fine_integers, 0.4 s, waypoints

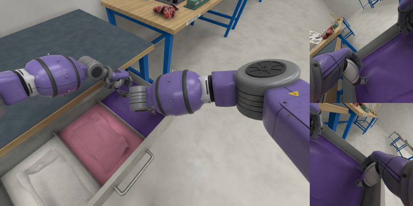R 511 31 754, 0 -2 -100, 87 -50 1, 33, tips 15 23 124, 21 71 125, 4 71 125, -12 72 122. L 612 203 754, 2 1 -100, -83 55 -1, 36, tips 15 -21 124, 21 -72 125, 4 -72 125, -13 -73 122. Base. Head 6 54. Camera 166 7 1279, 58 6 -81, 10 -99 0
51117,3095,75402,27077,15611,-118,3342,1501,2280,12425,2117,7105,12550,416,7138,12500,-1205,7153,12195,61181,20290,75377,-14744,27530,-36,3565,1502,-2138,12428,2125,-7170,12512,377,-7236,12504,-1284,-7261,12188,0,0,0,1009,9493

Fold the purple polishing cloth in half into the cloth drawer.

46600,5849,74833,26947,15185,-453,3362,1489,2242,12430,2115,7087,12568,414,7130,12504,-1207,7145,12198,57087,23257,74870,-13981,27617,-151,3553,1487,-2151,12427,2128,-7163,12514,382,-7303,12584,-1282,-7280,12192,20,-10,1,1003,9492
